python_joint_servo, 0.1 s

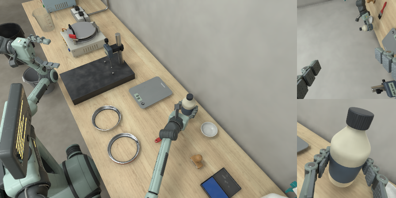R joints 91 43 -85 84 -121 27 29, 821 -123 1005, 85 43 -31, 47 -88 6, 64. L joints 65 52 29 129 -77 98 -64, 350 263 1270, 74 -67 -7, -6 3 -100, 116. Torso joints 284. Camera 344 -497 1823, 32 51 -80, 85 -53 0
right.servo_j([1.580, 0.745, -1.484, 1.463, -2.107, 0.479, 0.505])
right.gripper.move(0.064)
left.servo_j([1.128, 0.908, 0.503, 2.246, -1.341, 1.702, -1.124])
left.gripper.move(0.116)
torso.move(0.284)

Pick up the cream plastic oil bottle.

right.servo_j([1.560, 0.847, -1.476, 1.666, -2.260, 0.487, 0.573])
right.gripper.move(0.050)
left.servo_j([1.118, 0.902, 0.515, 2.246, -1.338, 1.697, -1.542])
left.gripper.move(0.076)
